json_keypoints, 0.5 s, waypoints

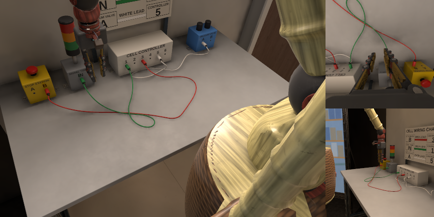R 650 193 144, -1 0 -100, -1 100 0, 28. Base. Camera -58 388 729, 56 -39 -73, -51 -86 7
{"arm": {"points": [650.8, 193.4, 264.1, 650.2, 168.9, 144.3, 650.0, 216.8, 144.0]}, "base": [0.0, 0.0, 0.000]}

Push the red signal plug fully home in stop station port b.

{"arm": {"points": [701.5, 341.4, 244.2, 701.4, 317.8, 124.1, 701.1, 365.6, 124.3]}}
